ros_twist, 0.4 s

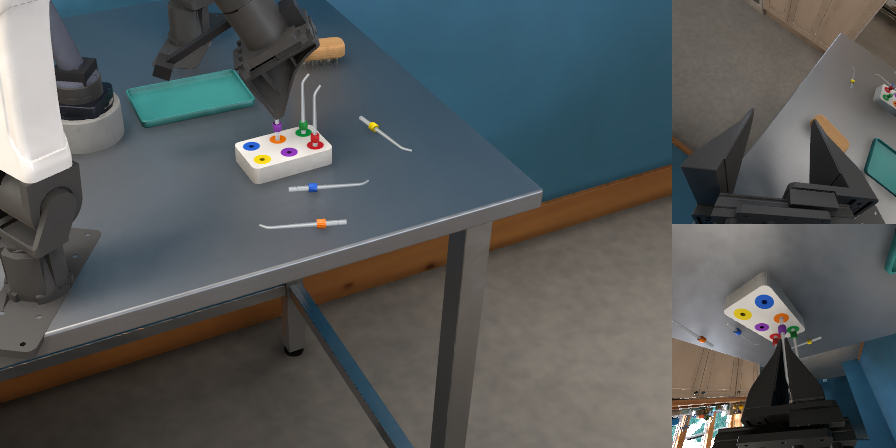R 260 -15 68, 47 13 -87, -26 97 0, 4. L 302 359 122, 68 -42 -60, -49 -87 5, 75. Camera 480 -1009 644, -12 80 -60, 99 14 0

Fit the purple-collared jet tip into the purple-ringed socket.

right_twist: {linear: {x: 0.014, y: -0.016, z: 0.050}, angular: {x: 0.03, y: -0.02, z: 0.04}}
right_gripper: {position: 0.000}
left_twist: {linear: {x: 0.000, y: 0.000, z: 0.000}, angular: {x: 0.00, y: 0.00, z: 0.00}}
left_gripper: {position: 0.075}
